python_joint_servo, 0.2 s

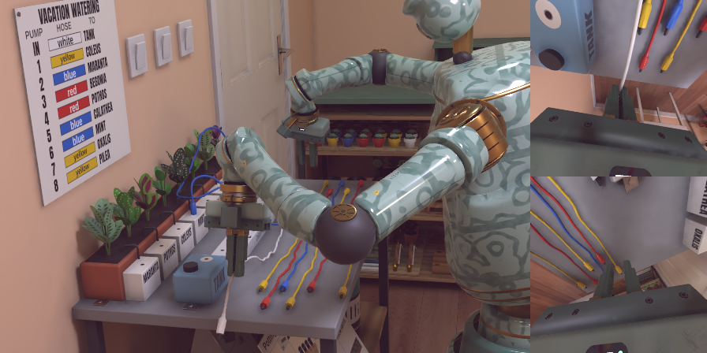R joints 110 46 -94 111 129 -131 -147, 514 -267 102, 6 -32 -94, 97 -20 12, 19. L joints 75 55 -52 109 135 -162 -162, 512 368 81, 2 30 -95, -100 8 0, 3. Torso joints 193. Base. Camera 106 1557 632, 26 -92 -29, -96 -26 -6
right.servo_j([1.919, 0.807, -1.639, 1.932, 2.249, -2.281, -2.565])
right.gripper.move(0.019)
left.servo_j([1.304, 0.966, -0.908, 1.902, 2.355, -2.827, -2.826])
left.gripper.move(0.003)
torso.move(0.193)
base.move(0.000, 0.000, 0.000)

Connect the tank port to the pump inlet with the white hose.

right.servo_j([1.916, 0.807, -1.638, 1.931, 2.247, -2.279, -2.567])
left.servo_j([1.549, 0.968, -1.151, 1.902, 2.414, -2.750, -2.791])
left.gripper.move(0.000)
